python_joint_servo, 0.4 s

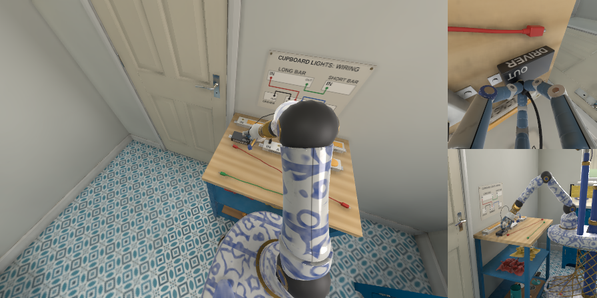R joints -36 33 -22 110 87 30 -107, 571 258 47, 39 48 -78, 49 61 62, 7, tips 0 -8 143, 11 5 145, -12 7 146. Torso joints 495. Base. Camera 8 178 661, 55 22 -80, 37 -93 0
arm.servo_j([-0.636, 0.578, -0.392, 1.926, 1.512, 0.523, -1.859])
arm.gripper.move(0.007)
arm.move_thumb(0.000, -0.008, 0.143)
arm.move_index(0.011, 0.005, 0.145)
arm.move_middle(-0.012, 0.007, 0.146)
torso.move(0.495)
base.move(0.000, 0.000, 0.000)

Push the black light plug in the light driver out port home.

arm.servo_j([-0.651, 0.536, -0.411, 1.930, 1.439, 0.528, -1.786])
arm.gripper.move(0.014)
arm.move_thumb(0.000, -0.012, 0.143)
arm.move_index(0.014, 0.009, 0.145)
arm.move_middle(-0.015, 0.009, 0.145)
